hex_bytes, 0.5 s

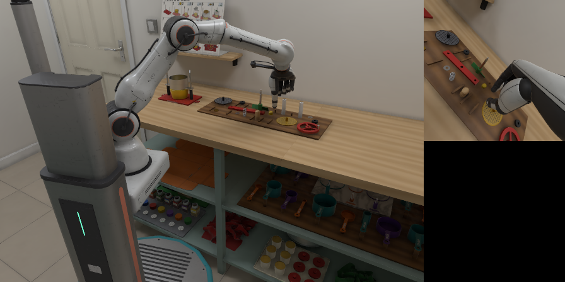R 275 541 1355, 0 100 0, 25 0 97, 8, tips 21 45 177, 22 88 178, 9 62 106, -14 57 94, -30 56 85. Base. Camera 1495, -1 48 88, 100 3 0

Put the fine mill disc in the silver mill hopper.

545762972805815816F04800800800800800800800800800800800800800800800800800800
